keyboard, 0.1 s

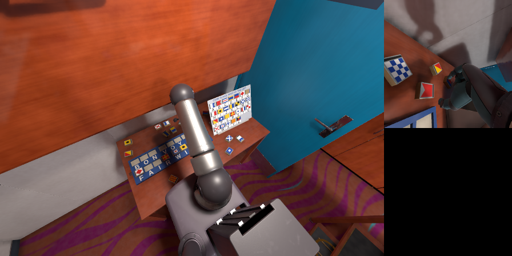R 24 823 719, 42 88 20, -3 -21 98, 39, tips 15 10 124, 15 84 126, 6 44 74, -10 41 66, -21 39 59. Base. Camera 901, 0 81 59, 100 0 0

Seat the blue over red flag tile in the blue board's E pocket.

> d7 f4 w12 e1 x9 little 0 -1 0
